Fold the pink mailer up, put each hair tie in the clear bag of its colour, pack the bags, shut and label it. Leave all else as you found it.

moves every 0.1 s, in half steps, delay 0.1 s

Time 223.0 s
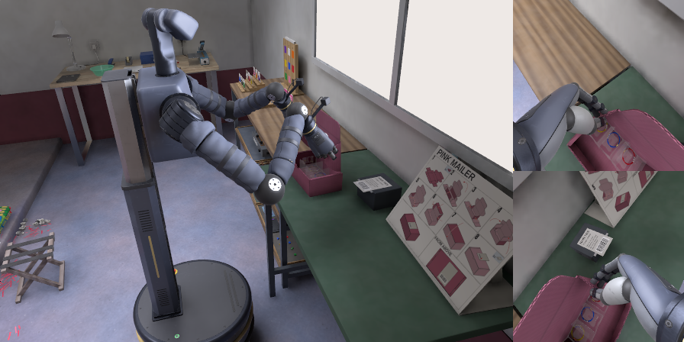C528 R560664580536568564546546424005t516538625i524557626m506558625r490542556l478542551e501657505 L546664633556571456485457411002t515462625i525447626m506443625r489458556l478458551e462656678

R489506513507506496500 L499504475489478490500
R488506514508508493500 L496506474491476489500
R486506515508508493500 L496506474493476488500
R489506513 L499504479495486491500
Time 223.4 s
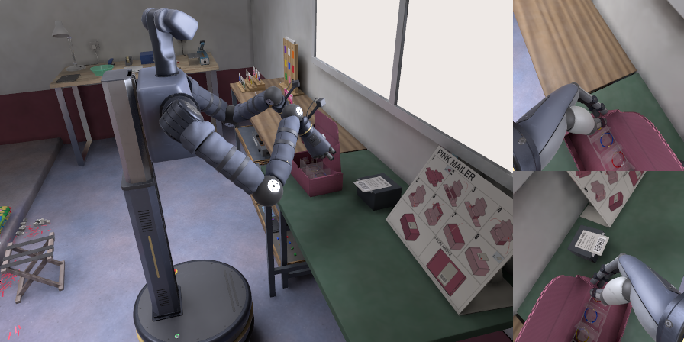C528 R559664581545565561542546421005t516538625i524557626m506558626r490542556l478542551e500660507 L545665631568565467500455411003t515463625i525446626m506442625r489458556l478458551e462660673

hold
hold
hold
hold
R487510510507494489500 L495508484497502488500
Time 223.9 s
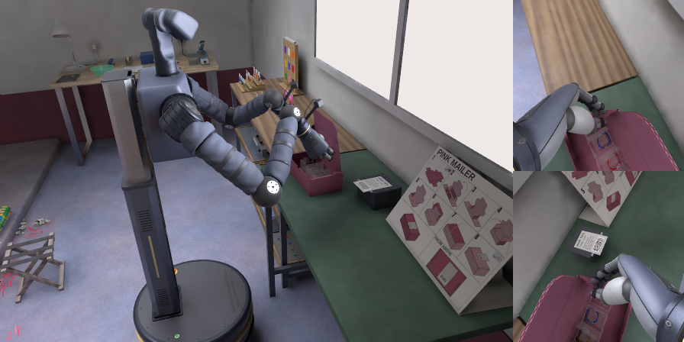C528 R558665581546564561541546421005t516538625i524557627m506559626r490542556l478542551e499660507 L545665631570564469502455411003t515463625i526446627m506442625r489458556l478458551e463661672

R477518509510492478500e472518465 L486514480501500478500t504481493i496513495r500499499e473518509
R472520508509492476500 L480516479502502476500e467520511
R474522507507494480500t498518493r500501500 L481518481501504478500e462530499
R475524508504496484500e465526484 L484518481500504481500e458534492
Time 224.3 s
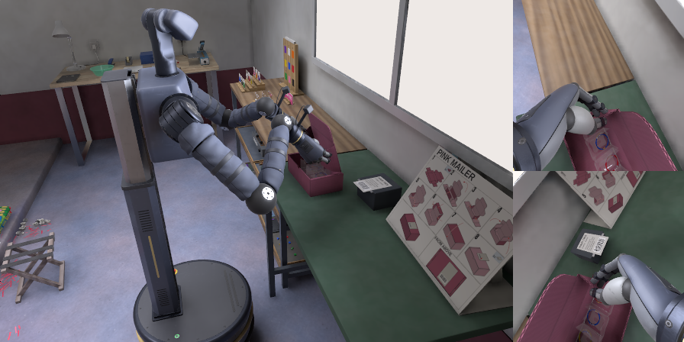C528 R555667580555554564549541423005t516538625i524558627m506558626r490542556l478542551e493664500 L541667629579554473497458409003t516462625i526446627m507442626r490457556l478458551e456665673

R475524508502498485500e463530492 L484520481501504483500e458532492
R475526508501500486500e462530499 L485522483501506483500e459528494
R476526507499502487500e464530503 L485522483502506485500e460526496
R477526509498502485500t499515495m499490496e460532508 L486522485503508486500t505482494i494514495m499512495e462524495
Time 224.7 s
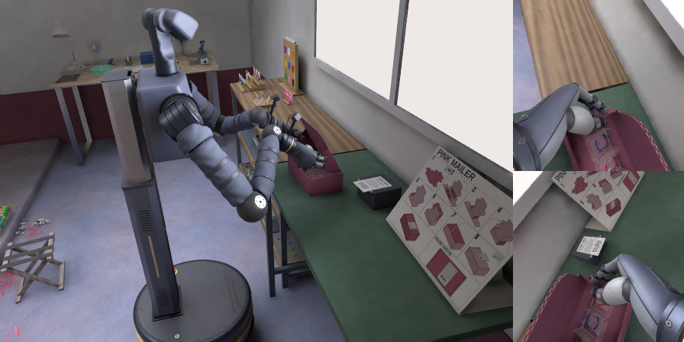C528 R551671579564547561550534421003t515540625i524558627m506558626r490543556l478542551e486670499 L538671628586545475493462408003t515461625i527446627m507441627r490457556l478458551e448671672

R478526506496502486500e454536513 L486524485504508488500e460522496
R480528502495504487500e453536514 L487526487506508487500e461518498
R486528499492506486500e454530513 L488526488507508489500e461516498
R487526498492506486500e463522508 L488526491508508490500e461514498
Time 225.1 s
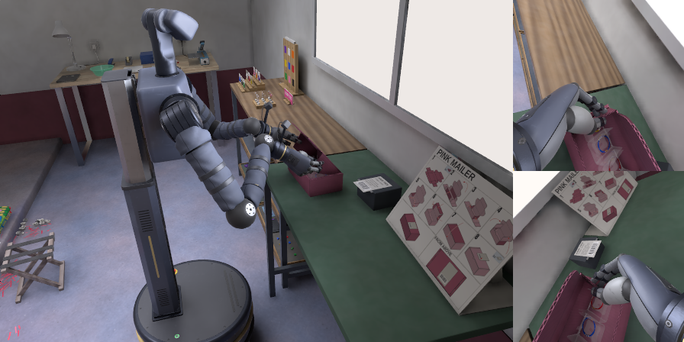C528 R548676578572542555549524416001t514541624i524558626m506556625r490543556l478542551e476677502 L534675627589538475487469406003t514461625i524445627m507441627r490457556l478458551e439675671

R490526495492506486500e464520505 L489528493508508490500e462512499
R491528493491506485500e459520506 L490528495508506490500e462512499
R491528493492506484500t502514495i497487496e466516502 L490528495510506489500e464510498
R491528493492504484500 L491530496510508489500e464510498
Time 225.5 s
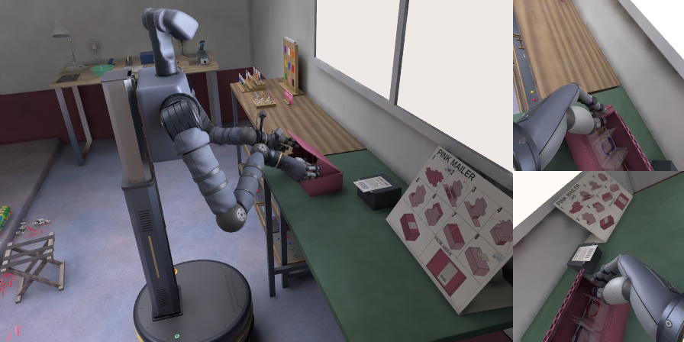C528 R546680575580536548546513412000t513541624i524555626m506555625r490543556l478542551e469680504 L532679627592531476482478404003t514462625i524446627m507443626r490457556l478458551e432678671

R494528494492502484500 L491528496510508489500e467508499
R496518498 L493518497
R498510501 L496510498502504499500
R501506502498500501500
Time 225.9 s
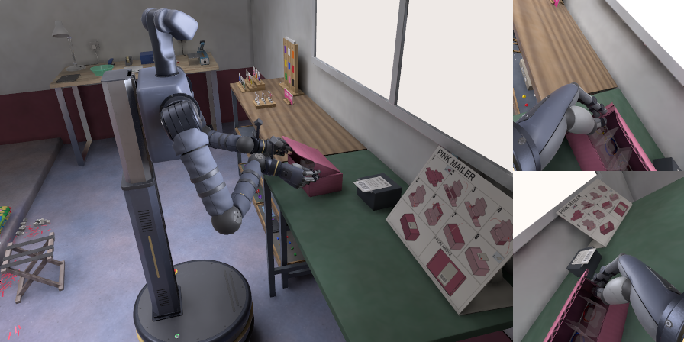C528 R545683574583531546546507411000t513541625i524554626m506555625r490543556l478542551e467681502 L531682627593527476479484403003t515462625i524445627m506444626r490457556l478458551e428679670

hold
Lt504486496i498511497m499507497
R501506502 L498502497t501495499i499504499m500502499e493502497
R501508502 Lt500501500i500499500m500499500e489506493
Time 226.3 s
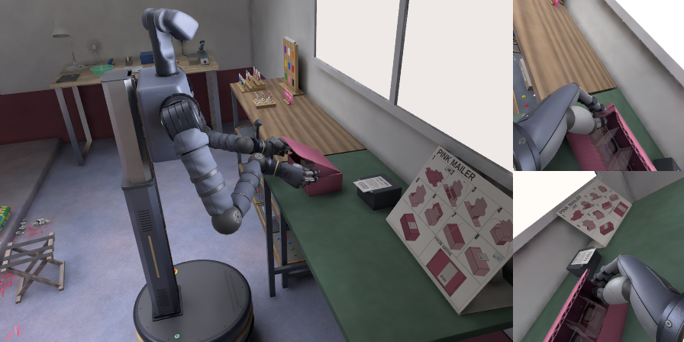C528 R545683574583532545545507411000t513541625i524554626m506555625r490543556l478542551e467681503 L531682627593527476479484403004t515463626i525446627m506444626r490457556l478458551e427680670

L498498497t500501499i500497500m500497500e488506491
R498508501 Lt500503499i500496500m500496500e488506491
R498510501 L499498498t500504500i500495500m500495500e488508488
L496498498t500510500i499486498m500489500r500502504l501502502e486508485
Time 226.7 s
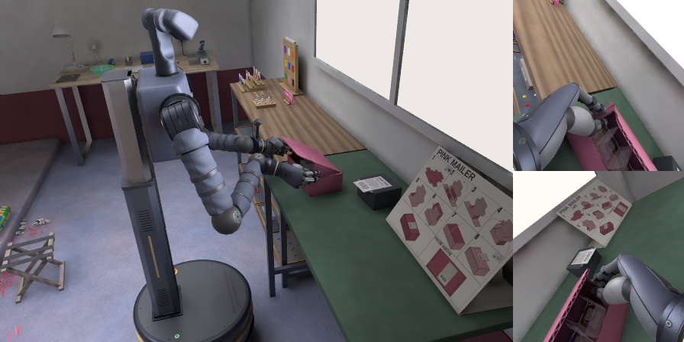C528 R545684574584531545545507411000t514541625i524554626m506555625r490543556l478542551e467681503 L530682627593528475478484404010t515466625i524443627m506440626r490457556l478458551e424681668

L484492493t500516500i499480496m500483500r500501504l501502505e477510481
Rt503514495i498490496 L469488491t500522499i498472495m500477499r500502507l500501504e471508487
L457486491i500480498m500484499r500500504l500501503
L451486499501500502500i500490501l500500502
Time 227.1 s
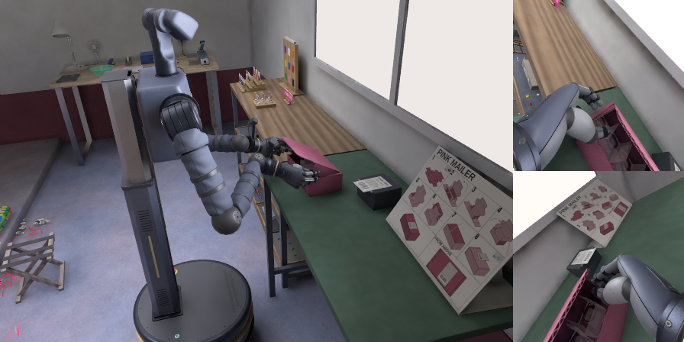C528 R545684574584531545546507411000t514541625i524554626m506555625r490543556l478542551e467681503 L524680625593528474478484404055t515487625i523416624m506417625r490459562l478460556e418683665

L454490537507502512500r500500502
L464490575511506522500i500501501r500500502l501500502e472460578
L482488579514508527500r500500502e493454581
L498488559515508528500r500500502l500500502e516464558
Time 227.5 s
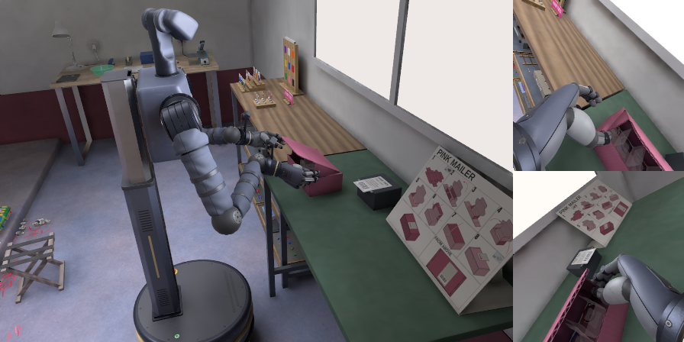C528 R545684574584531545546506411000t514541625i524554626m506555625r490543556l478542551e467681502 L516678637587542473476488404061t515491624i523415625m506415625r490459564l479461558e413676678

L517488532516508530500l500500502
R500510500 L529488513518508534500r500501501
L535486504518508534500
L534488503518510534500
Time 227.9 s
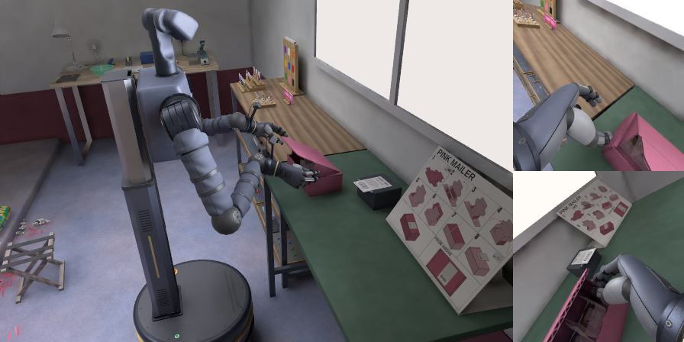C528 R545684574584531545546507411000t514541625i524554626m506555625r490543556l478542551e467681503 L521676642573564476473494404061t515491624i523415625m506415625r490460566l478461560e425673681

L534488503518510534500
L535488504518508534500e579480495
Rt504514495i497489496 L535486504517508532500e579474495
L534486503517508532500
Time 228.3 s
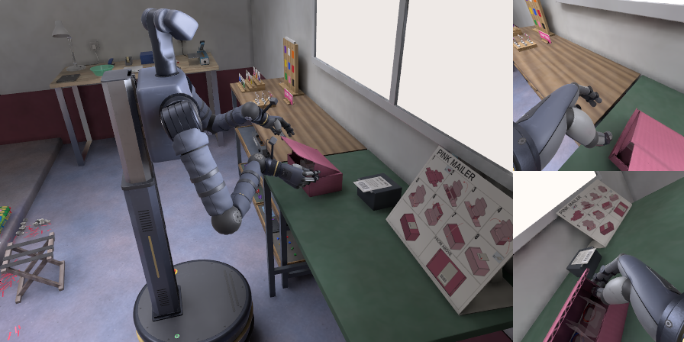C528 R545684574584531545546507411000t514541625i524554626m506555625r490543556l478542551e467681502 L527674643553583481467500406061t515491624i523415625m506415625r490460566l478461560e442669679

L534488503518510534500e575466492
L534488503518510534500e573458493
L533488504516508530500e565460491
L532490499515508528500e564440506
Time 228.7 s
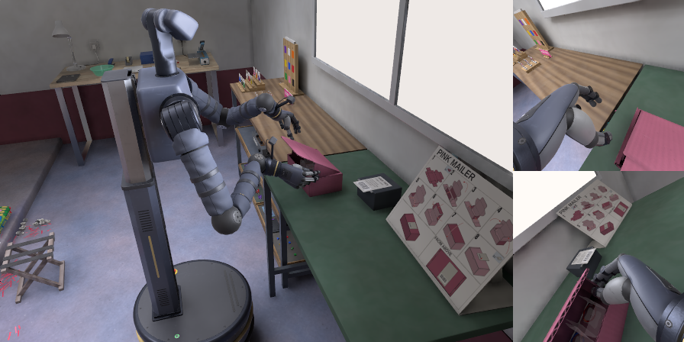C528 R545684574584531545546507411000t514541625i523554626m506555625r490543556l478542551e467681502 L533672643530595491460504409061t515491624i523415625m506415625r490460566l478461560e458661677

L532492499515510528500e568410524
L536490502515510528500e565408519
L542492496511514526500e556426499
L548494483508518521500e546448484
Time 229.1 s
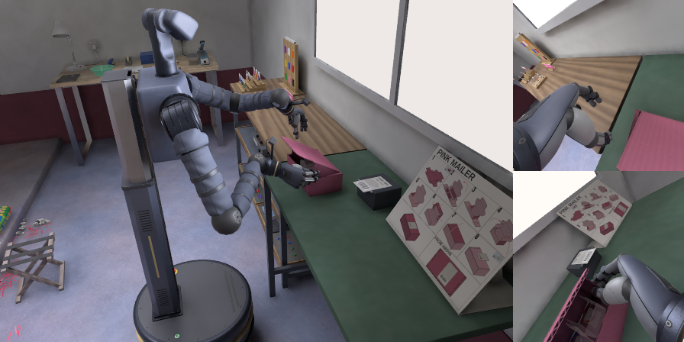C528 R545684574584531545546507411000t514541625i523554626m506555625r490543556l478542551e467681503 L540670643509600500451504413061t515491624i523415625m506415625r490460566l478461560e472643679

L554500473505524516500
L559504462498530513500
L565506456493534509500
L566508451493536504500
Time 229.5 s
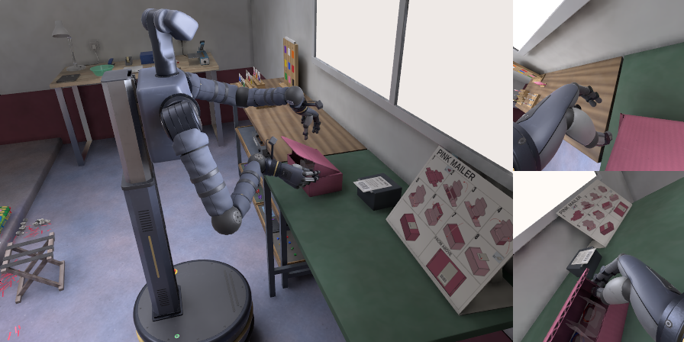C528 R545684574584531545546507411000t514541625i523554626m506555625r490543556l478542551e467681503 L552670635498600500434499425061t515491624i523415625m506415625r490460566l478461560e480638672

L560520445493538504500
L550536440493538504500
L529544448495530503500
L508544463497518499500e499514487
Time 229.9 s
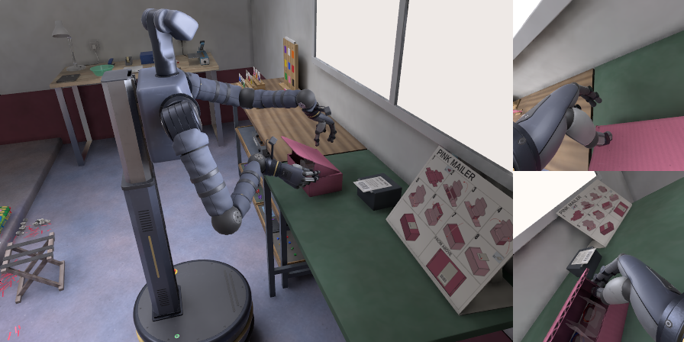C528 R545684574584531545546507411000t514541625i523554626m506554625r490543556l478542551e467681503 L562677623494600497417493445061t515491624i523415625m506415625r490460566l478461560e484638664

L498530480499508498500
L497514495
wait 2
R498506501t502510497i499492497m500496498
R498504501t501503499i500498499m500499499 L500506500
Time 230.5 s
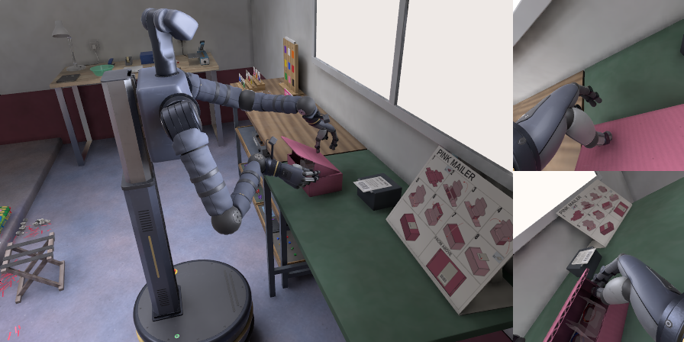C528 R545684574584531545546506411000t514541625i523554626m506555625r490543556l478542551e467681502 L562680620494600497415493448060t515490624i523415625m506415625r490460566l478461560e483639663

R498502501t500499500i500501500m500501500
R498498501t500498500i499502500m500502500
Rt500497500i499503500m500503500 L498506501500500500500
R496498498500500500500t500495500i500504500m500504500
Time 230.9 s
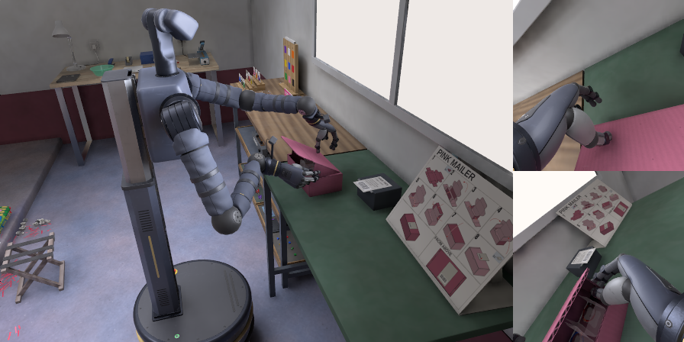C528 R545683575583532545546507411003t514539625i524557627m506557625r490543556l478542551e467681503 L562680620494600496415493448060t514490624i523415625m506415625r490460566l478461560e483639663

R484492493t500487500i500513499m500514500r500500503l500499501 Lt501501501
R469486488t501481500i500518499m500522500r500499504l501498505
R457486484t501475500i500521499m500524500r500496505l500498504
R457488475498498501500t500473500i500525500m500525500r500498506l501499506e480496467 Lt501501500
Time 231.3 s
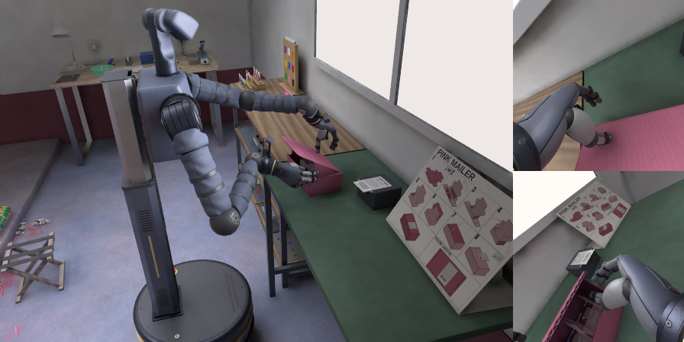C528 R540681573583532545546507411033t515524625i523572626m506574625r490542559l478540553e463681500 L562680620494600496415493448060t515490625i523415625m506415625r490460566l478461560e483639663

R482488443489492504500t500477500i500522500m500519500r500500504l500499504e496474430
R512490416479486508500t500486499m500511500r500501503l501499504e509450399 Lt501502500
R524490420474482511500r500500502l500500502e517440401
R520490444472480512500e520444425
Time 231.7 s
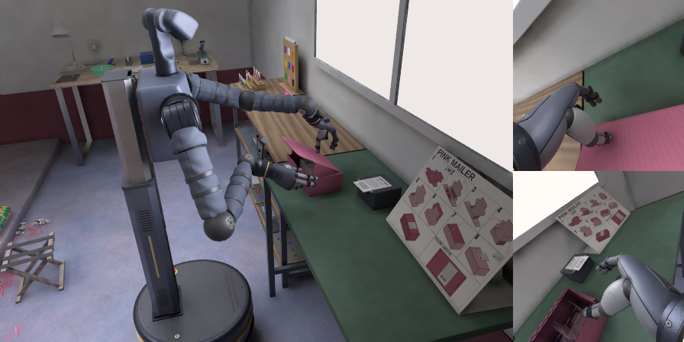C528 R538679559578541547552500415082t515499625i523596626m506596626r490541564l479539559e464673482 L562680620494600496415493448060t515490625i523415625m506415625r490460566l478461560e483639663

R512486474471480513500r500499501e525456452
R509486495471480513500 L497508502t502502500
R508486502471480513500 L496512500
R507486503471480513500 L492516498
